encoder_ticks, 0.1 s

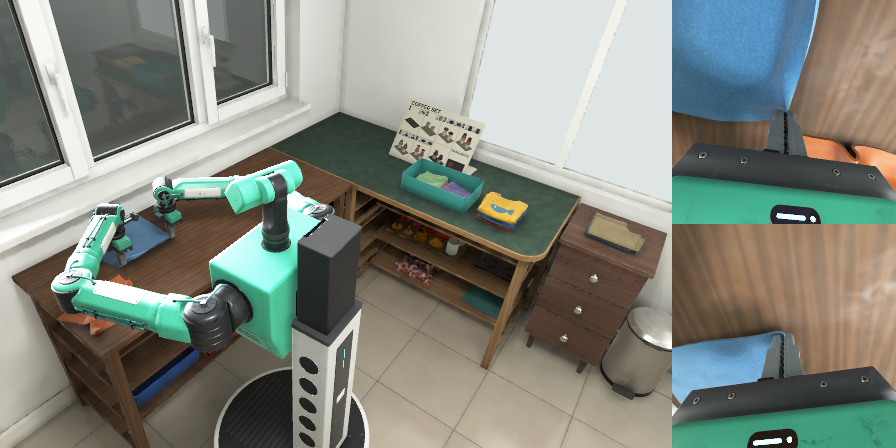R joints 78 27 -76 80 -105 96 -32, 688 -143 793, 3 -1 -100, -99 12 -3, 3. L joints 86 18 -89 70 85 -87 -43, 706 67 792, 3 0 -100, -99 11 -3, 2. Torso joints 482. Base. Camera -586 789 1963, 40 -69 -60, -84 -53 5
2930,2353,1188,2955,857,3136,1680,3,3025,2248,1036,2849,3015,1056,1556,2,482,0,0,2048

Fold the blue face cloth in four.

2928,2359,1188,2968,857,3137,1686,0,3025,2251,1037,2863,3014,1055,1566,1,482,0,0,2048
